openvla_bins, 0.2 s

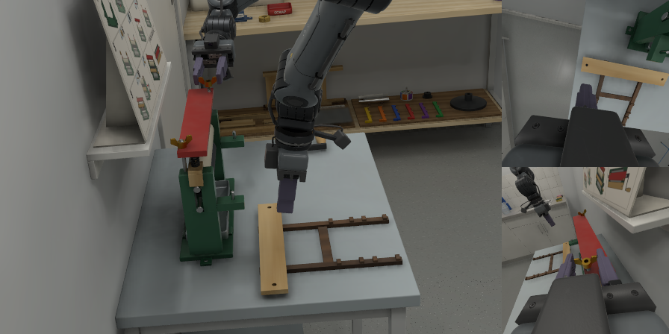R -98 -207 1784, -11 66 -75, -99 2 16, 42. L 62 69 1405, -9 89 44, -1 -44 90, 0. Base. Camera 1648, -9 -89 -45

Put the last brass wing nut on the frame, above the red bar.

128 131 130 128 128 128 88 128 128 128 128 128 128 0 128 128 128
